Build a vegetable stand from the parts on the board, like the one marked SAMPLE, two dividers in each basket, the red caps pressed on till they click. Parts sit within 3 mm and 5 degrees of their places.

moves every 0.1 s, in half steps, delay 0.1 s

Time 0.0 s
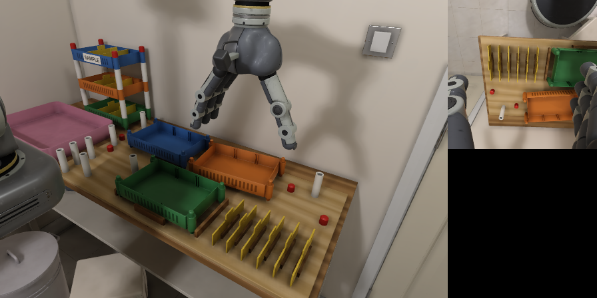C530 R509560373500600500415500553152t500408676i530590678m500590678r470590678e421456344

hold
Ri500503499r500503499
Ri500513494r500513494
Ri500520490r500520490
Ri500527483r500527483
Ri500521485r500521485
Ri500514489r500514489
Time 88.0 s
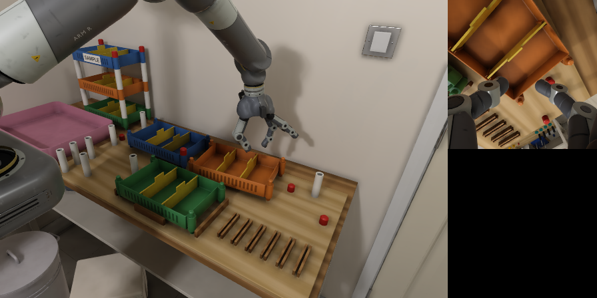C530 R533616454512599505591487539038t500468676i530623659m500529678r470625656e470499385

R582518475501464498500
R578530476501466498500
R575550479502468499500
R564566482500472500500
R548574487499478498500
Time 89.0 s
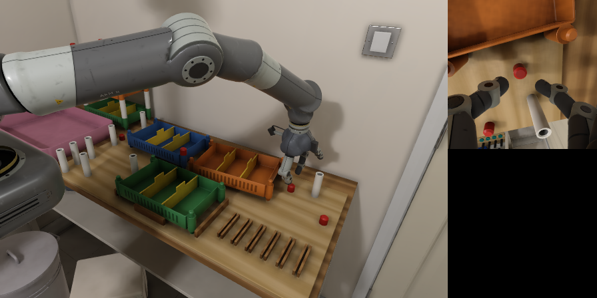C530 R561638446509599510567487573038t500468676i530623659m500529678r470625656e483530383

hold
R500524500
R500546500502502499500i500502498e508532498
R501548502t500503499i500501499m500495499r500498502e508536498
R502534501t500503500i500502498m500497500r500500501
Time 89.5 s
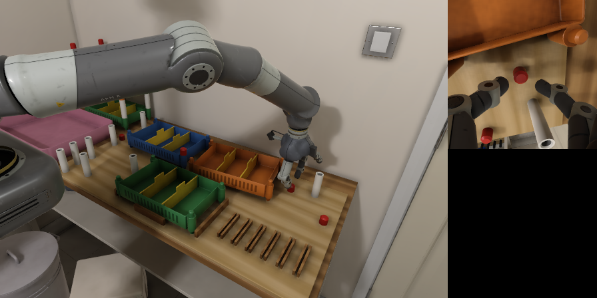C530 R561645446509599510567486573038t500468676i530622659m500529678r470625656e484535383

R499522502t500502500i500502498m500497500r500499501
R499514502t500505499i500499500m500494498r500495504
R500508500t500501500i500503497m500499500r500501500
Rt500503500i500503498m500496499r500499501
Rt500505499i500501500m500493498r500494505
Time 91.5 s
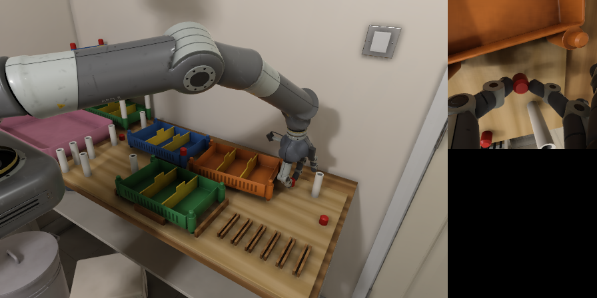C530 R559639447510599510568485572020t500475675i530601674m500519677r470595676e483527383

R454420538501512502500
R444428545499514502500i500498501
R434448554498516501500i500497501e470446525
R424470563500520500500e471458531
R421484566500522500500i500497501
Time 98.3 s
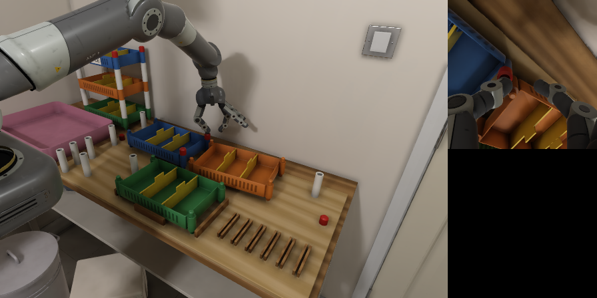C530 R492627508510599502599490514032t500472675i530625657m500528678r470623658e450517424

R501470498t500489503
R504444493t500491502
R516436481499498498500t500502499
R526452468498494501500t500506498
R541472453498492501500
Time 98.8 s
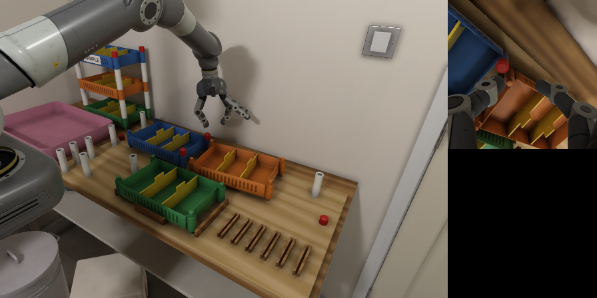C530 R495616505512599502598488515043t500463678i530625657m500529678r470623658e451509419

R553484438498492501500
R561494427496490501500t500502499
R567500421496488501500
R569502421496488499500e535488453
R567500421496488499500e535492455
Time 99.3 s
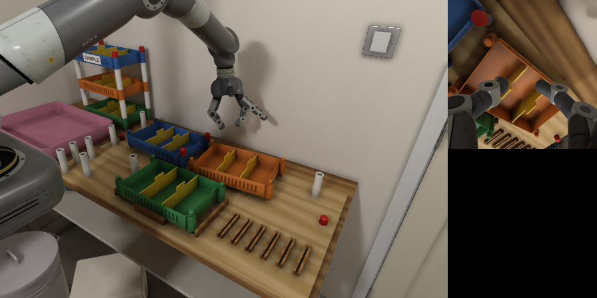C530 R511613486512599500596489525038t500468676i530625657m500529678r470623658e459503407

R567500421494488502500
R569502419494488502500
R569502419496490499500
R567500421498490499500
R567500421496488499500
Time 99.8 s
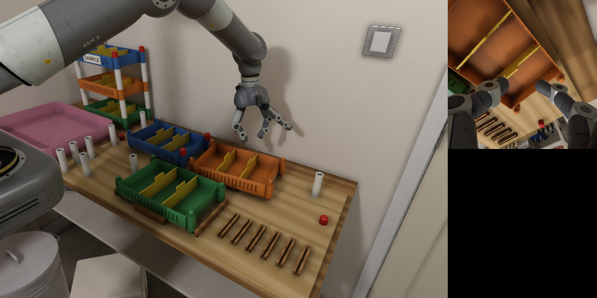C530 R530613464512599497593490536038t500468676i530625657m500529678r470623658e467502395

R567502421496488499500e528508457
R567502421496488499500
R567500419496488499500
R567500419496490499500
R567502421496490499500
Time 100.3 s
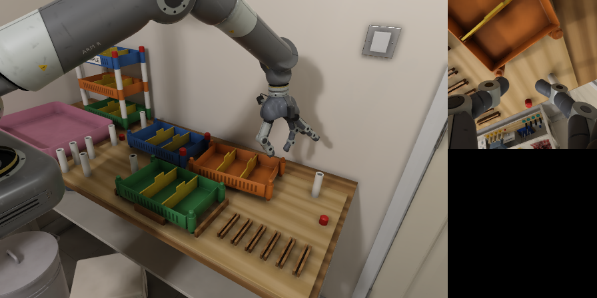C530 R549613441513599495588491547038t500468676i530625657m500529678r470623658e474504384

R569502421496488499500
R567504421496488499500
R562514425498490499500
R559526430498490499500e526538468
R550552441498492499500e528552476
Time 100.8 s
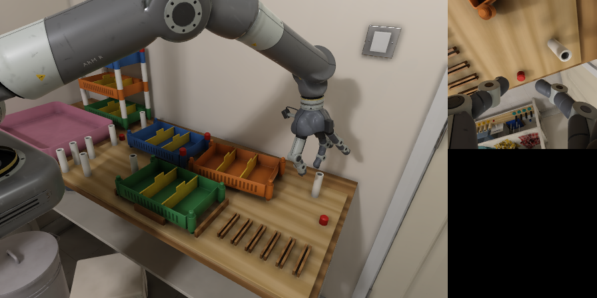C530 R567615419513599493582493557038t500468676i530625657m500529678r470623658e480513375

R539574454498494499500e525558485
R528580467498494499500e519558495
R522574475e514554498
R514558484499498498500e512544497
R509538489499498498500e507528496
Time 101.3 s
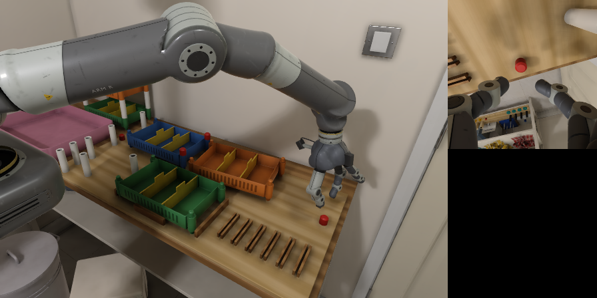C530 R576635408514599492579494561038t500468676i530625657m500529678r470623658e486528373

R505518496e501512498
R500506500499500498500
hold
hold
hold
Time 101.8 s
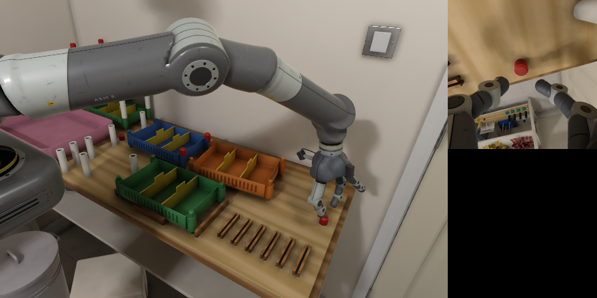C530 R577638407515599492578493562038t500468676i530625657m500529678r470623658e486530373

R498524501
R498546501t500501500m500499500
R501548502t500504499i500499501m500494498r500500499
R502536501t500503500i500499500m500497500r500501498
R500522500t500503499m500497499r500502498
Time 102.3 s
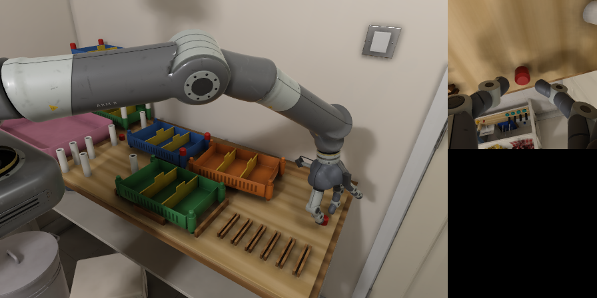C530 R577647408515599492578493562033t500470676i530624657m500526677r470621660e487537374

R500512500t500501500i500501499m500500501
R500506500t500502500i500503497m500497500r500504496
Rt500499501i500505496m500501501r500504496
R500500500t500500501i500505496m500501500r500505496
Rt500504500i500504496m500496500
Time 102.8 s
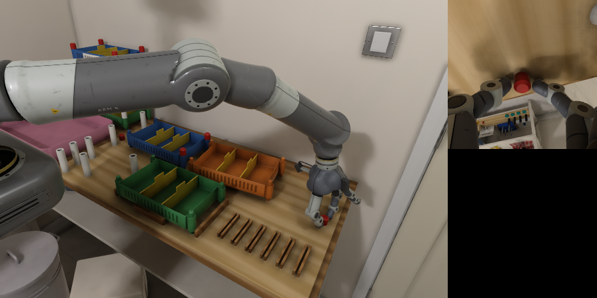C530 R577649408515599492578493562030t500472676i530621660m500525678r470620661e487538374

Rt500505500r500504496
Rt500505500i500501499
Rt500502500
Rt500505499i500496503m500494498r500497503
Rt500507497i500493506m500489496r500493506
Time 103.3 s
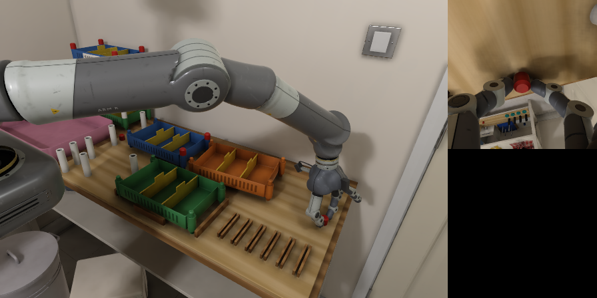C530 R577649408515599492578493562023t500475676i530625657m500522678r470624657e487538374

Rt500508497i500493506m500489496
Ri500492506r500492506
Ri500492506m500489497r500492506
Ri500492506r500492506
Ri500492505r500492505
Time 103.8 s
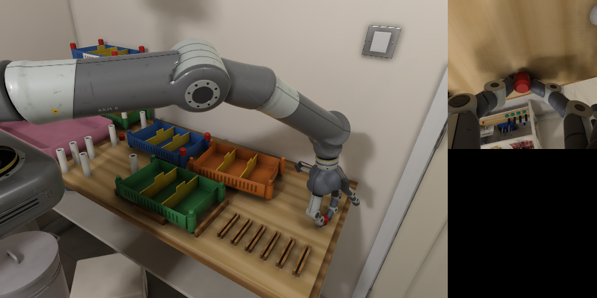C530 R577650408515599492578493562020t500477675i530613666m500520677r470613666e487538374

R500492500i500492505r500492505
R500478500i500492505r500492505
R498460501i500492505r500492505
R495442504
R486426508
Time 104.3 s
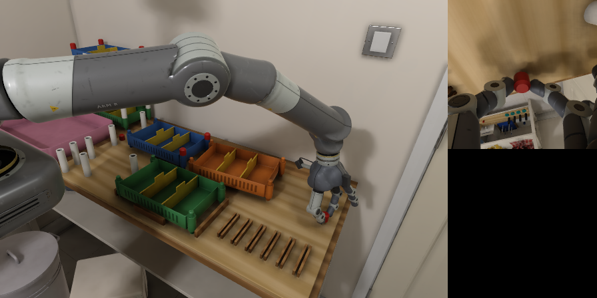C530 R577643408515599492578493562020t500477675i530601674m500520678r470601674e486531373

R475412515
R465408522e479420491
R456416527
R445434532
R433456543
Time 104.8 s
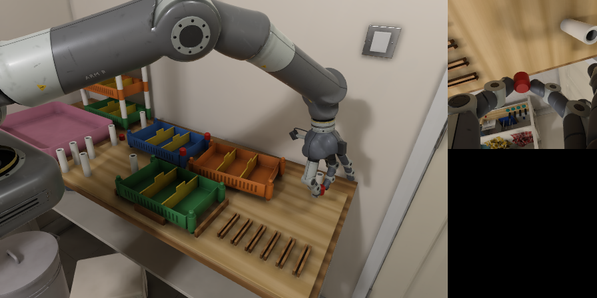C530 R568620413516598492578492562020t500477675i530599675m500520678r470599675e480509372

R423476550
R415488553
R411494554
R411494554
R411496554e470468519
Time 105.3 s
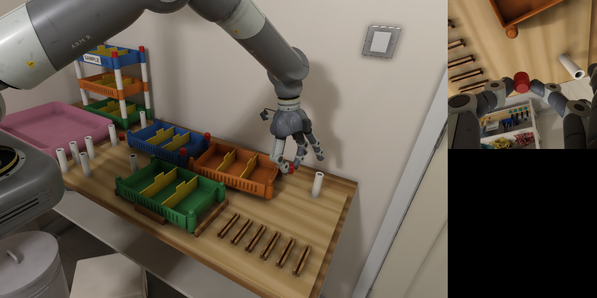C530 R545615428516598492578493562020t500477675i530599675m500520678r470599675e470495378

R411496554e470472521
R413496553e470474525
R410496556
R410498556
R412498556
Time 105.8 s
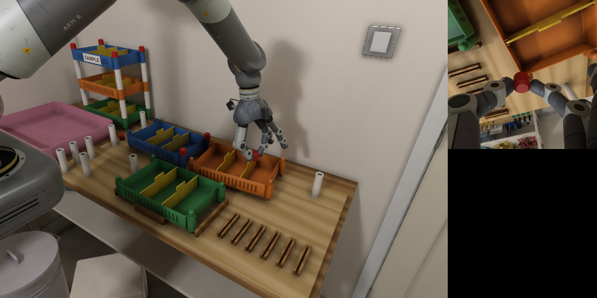C530 R520614443515598492578493562020t500477675i530599675m500520678r470599675e461487386

R411498554
R411498554
R411498554e473492528
R412496556e474494528
R413496553
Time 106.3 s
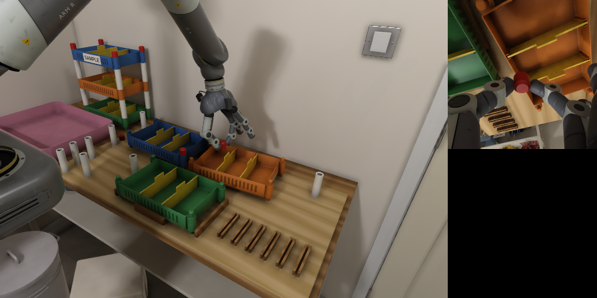C530 R495613458515598492578493562020t500477675i530599675m500520678r470599675e452484394

R412498556
R410498556
R411498554
R411498554
R411500554e472508535
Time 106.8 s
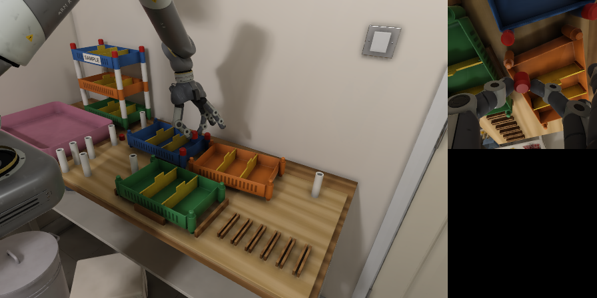C530 R471613473515598492578493562020t500477675i530599675m500520678r470599675e442483405

R412500556e474512534
R414498555
R411498554
R411500554
R411500554
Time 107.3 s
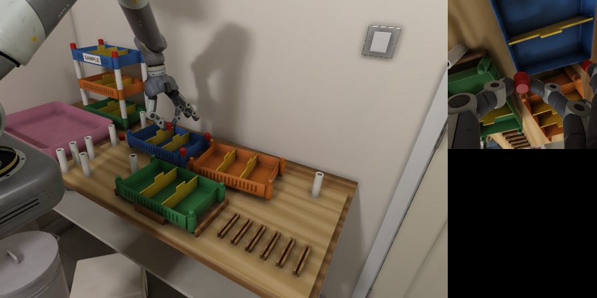C530 R446613489515598492578493562020t500477675i530599675m500520678r470599675e432487416

R412498556
R411500554e465524539
R413500553e465528539
R415500553e459530538
R417498552e456530537
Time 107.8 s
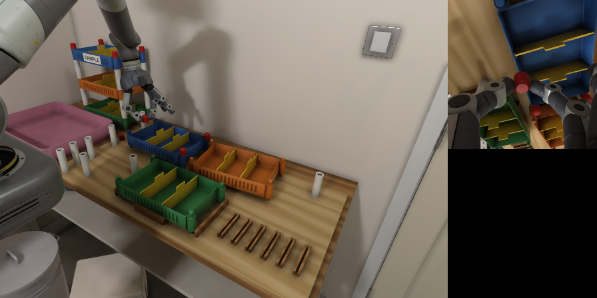C530 R421612504515598492578493562020t500477675i530599675m500520678r470599675e421494427

R427504545
R443512534
R459522524
R473530516
R486536508
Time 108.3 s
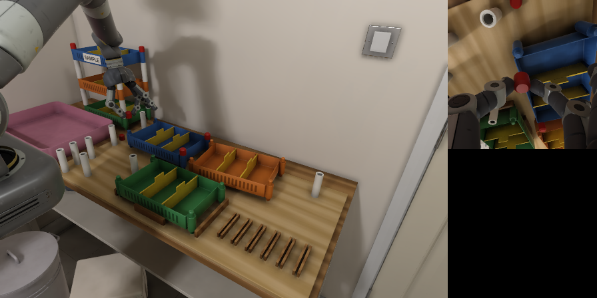C530 R404616514515598491578493562020t500477675i530599675m500520678r470599675e412503435

R495536504
R500526500
R502510499
hold
hold
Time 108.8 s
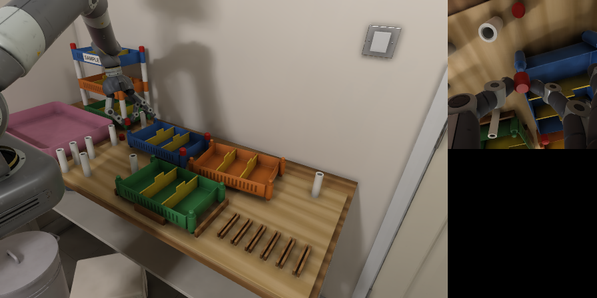C530 R403623515515599492578493562020t500477675i530599675m500520678r470599675e412506437

R500500500
R502508499501500502500
R503524497503500503500
R503530497
R502522499
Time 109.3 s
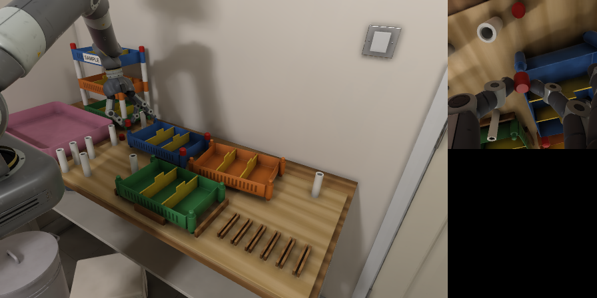C530 R404626515514599493579494562020t500477675i530599675m500520678r470599675e413507437

R499516502
R500514500
R500514500
R500516500
R500514500
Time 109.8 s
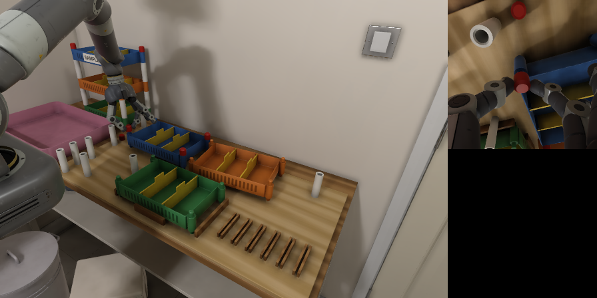C530 R404631515514599493578494562020t500477675i530599675m500520678r470599675e413510439

R500510500
R500506500
hold
hold
Rt500505499m500491497
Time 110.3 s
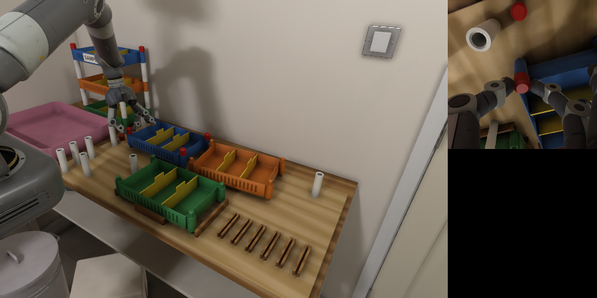C530 R404633515514599493578493562020t500477675i530599675m500520678r470599675e413511439

Rt500502500m500497499
Rt500499500m500501500
Rt500498500m500502500
Rt500497500m500503500
Rt500497500m500503500
Ri500502499m500503500r500502499
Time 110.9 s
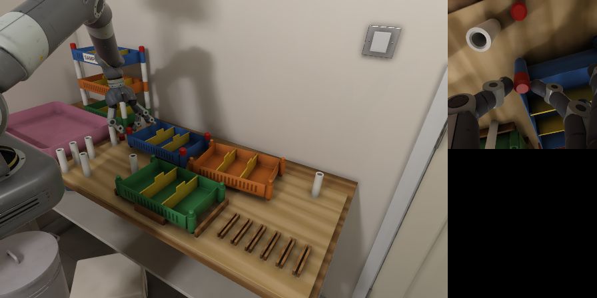C530 R404633515514599493578493562026t500474676i530599675m500523678r470599675e413511439

Ri500513492r500513492
R500498500t500498500i500519488m500503500r500519488
R500490500t500498500i500519487m500503500r500518487
R502480499r500512491e509492495
R505460503i500507494r500508493
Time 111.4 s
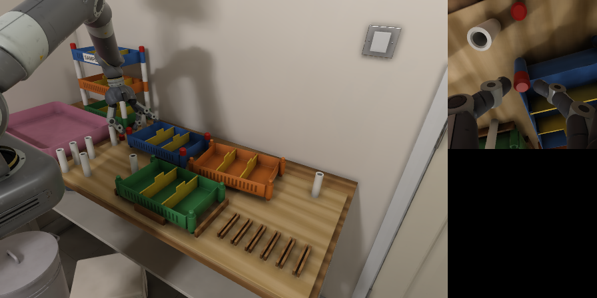C530 R404631515514599493578493562033t500471676i530620662m500527678r470619662e414510438

R510446506i500505496
R513460509507498502500r500502498
R518486512516498504500r500505496
R522496513518500505500
R520498511518500505500r500503497
